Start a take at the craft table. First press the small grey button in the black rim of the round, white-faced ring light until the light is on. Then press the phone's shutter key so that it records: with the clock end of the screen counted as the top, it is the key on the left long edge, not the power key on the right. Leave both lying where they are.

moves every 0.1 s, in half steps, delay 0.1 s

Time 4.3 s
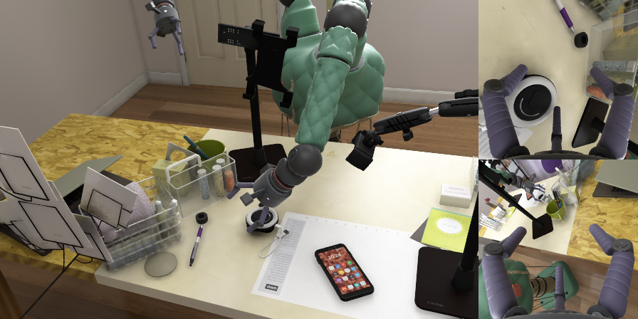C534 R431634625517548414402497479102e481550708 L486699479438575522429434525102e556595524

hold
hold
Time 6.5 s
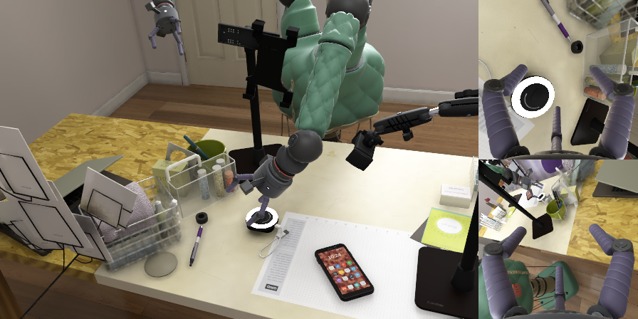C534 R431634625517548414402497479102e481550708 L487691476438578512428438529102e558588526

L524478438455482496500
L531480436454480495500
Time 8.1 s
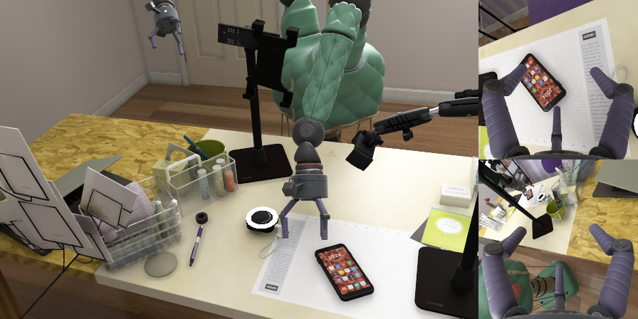C534 R431634625517548414402497479102e481550708 L527692442501577436401508508102e560585536

L563518502500484457500
L552516507500486463500
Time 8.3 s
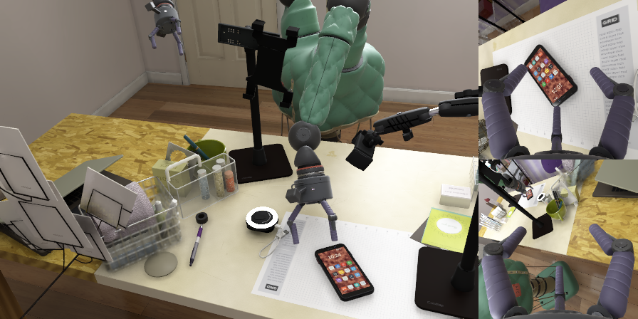C534 R431634625517548414402497479102e481550708 L531693442511576436401517504102e560586535

L541512506500490470500
L528506506500494480500
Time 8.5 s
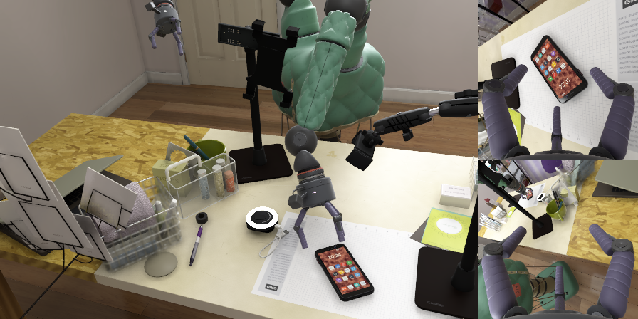C534 R431634625517548414402497479102e481550708 L536695442521575437404527500102e558589534

hold
hold
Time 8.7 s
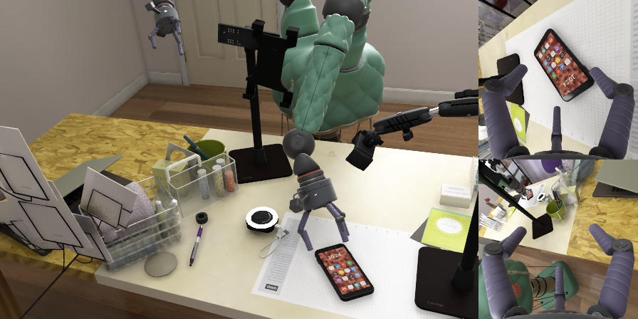C534 R431634625517548414402497479102e481550708 L538696443526574438406533499102e557590534

hold
hold
L504504491498498499500
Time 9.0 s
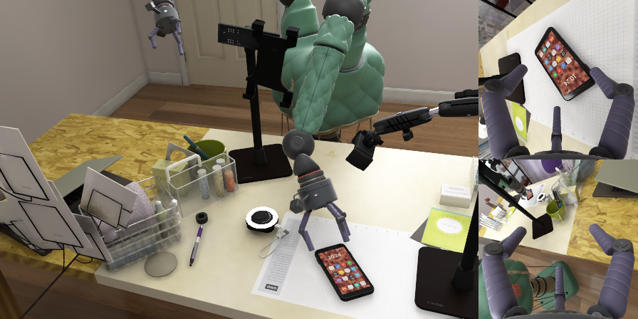C534 R431634625517548414402497479102e481550708 L538696443527573438406534499102e557591534

L507512480
L507520480
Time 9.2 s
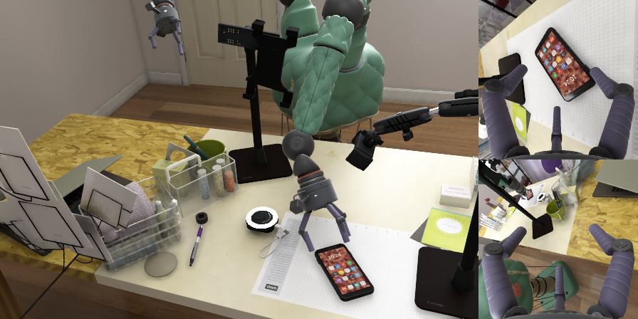C534 R431634625517548414402497479102e481550708 L538697442528573438406534498102e557591533

L504522488
L502520497
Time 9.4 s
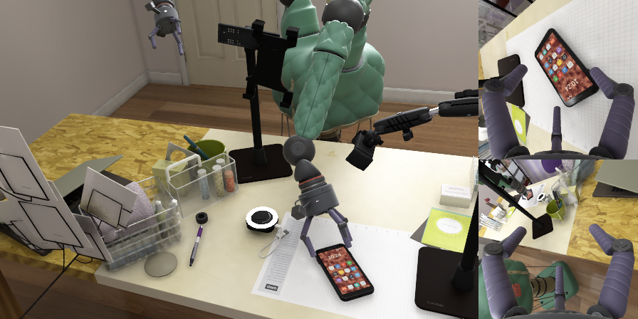C534 R431634625517548414402497479102e481550708 L539699440528573438406534497102e556594532

L502516501
L500508503
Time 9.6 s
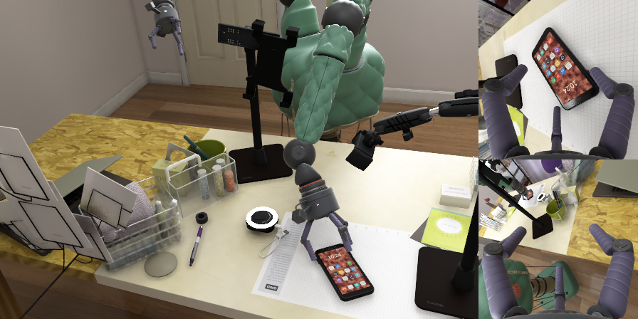C534 R431634625517548414402497479102e481550708 L539701439528573438406534497102e556596532

L500504503
hold
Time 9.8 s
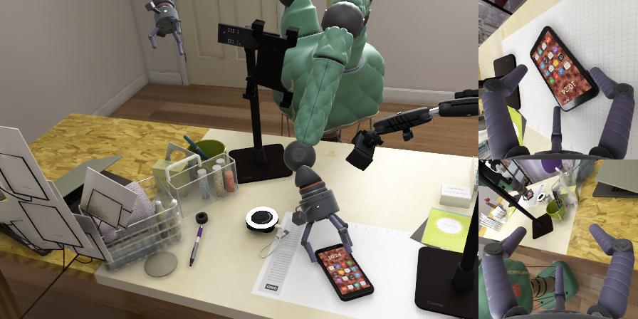C534 R431634625517548414402497479102e481550708 L539702439528573438406534497102e556597531

L500496503500500500492
hold
hold
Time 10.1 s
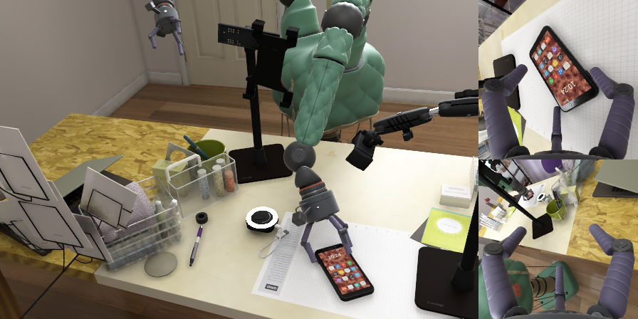C534 R431634625517548414402497479102e481550708 L539702439528573438406534497102e556597531

hold
hold
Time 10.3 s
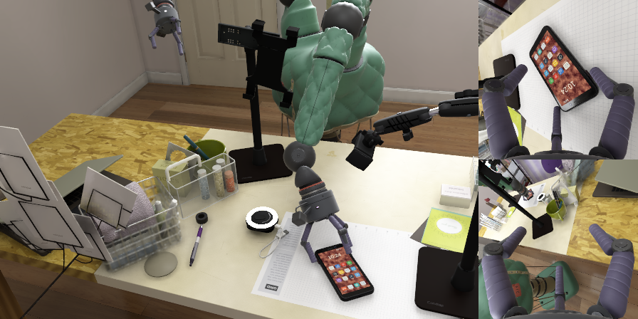C534 R431634625517548414402497479102e481550708 L539702440528573438406534497099e556597531

hold
hold
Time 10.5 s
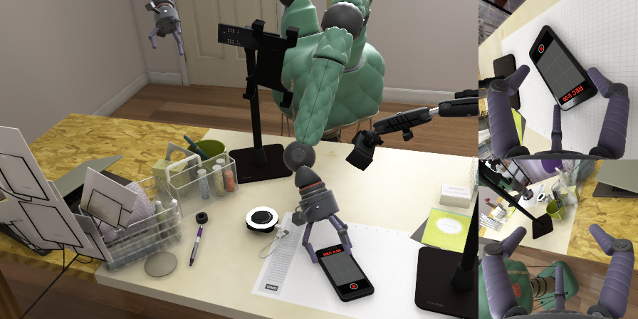C534 R431634625517548414402497479102e481550708 L539702440528573438406534497096e556597531

hold
L502496501500500500506
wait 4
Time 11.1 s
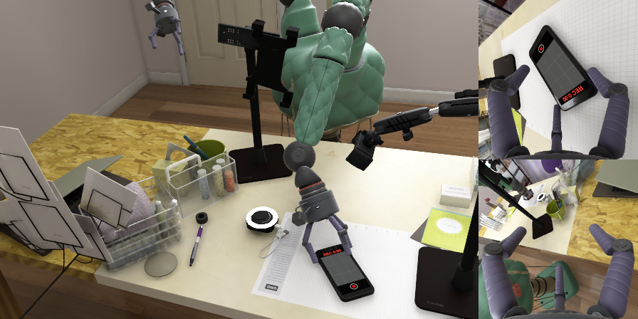C534 R431634625517548414402497479102e481550708 L539702440528573438406534498096e556597531

hold
hold
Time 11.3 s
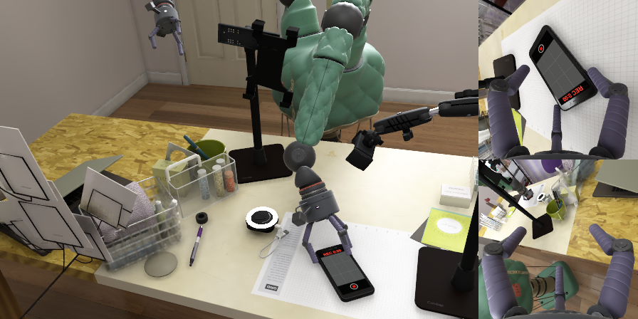C534 R431634625517548414402497479102e481550708 L539702439528573438406534498097e556597531

hold
L500486503
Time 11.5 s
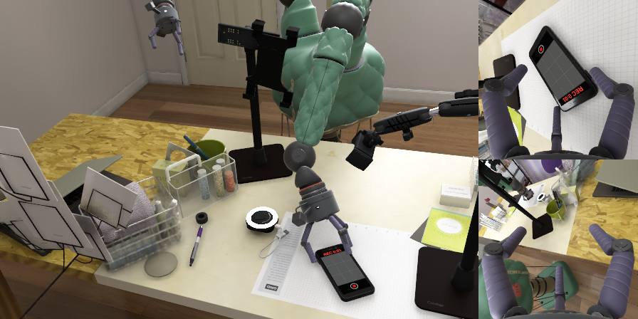C534 R431634625517548414402497479102e481550708 L539702439528573438406534498102e556597531

L500472503
L506454509
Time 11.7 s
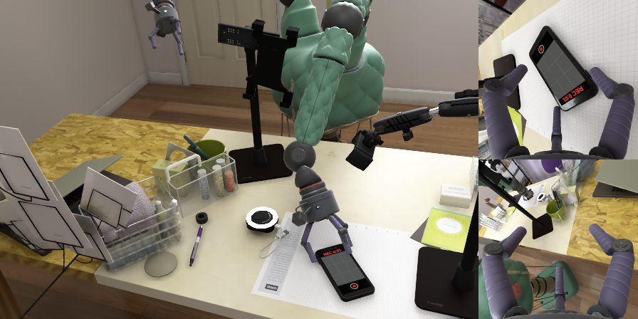C534 R431634625517548414402497479102e481550708 L539701439528573438406534498102e556596531

L516440525
L529430544
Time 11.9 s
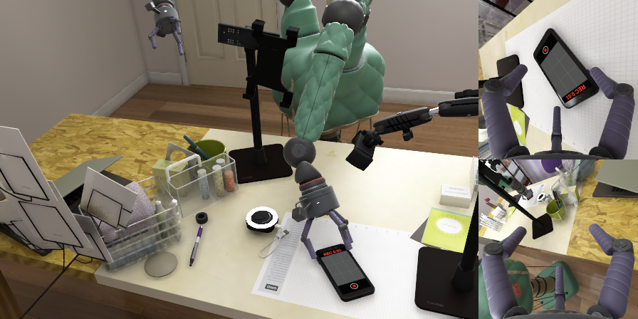C534 R431634625517548414402497479102e481550708 L539698440528573438406534498102e556594532

L543424562
L554422575
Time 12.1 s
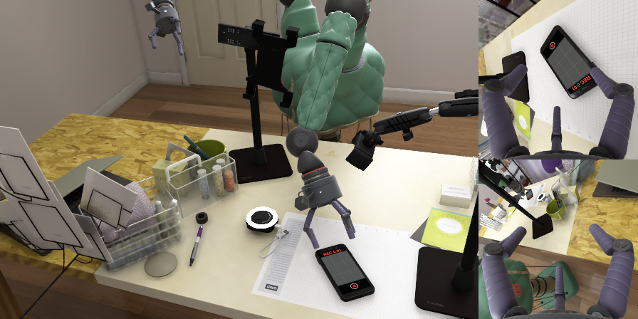C534 R431634625517548414402497479102e481550708 L542692444528573438406534498102e558589534

L559426584
L557436583
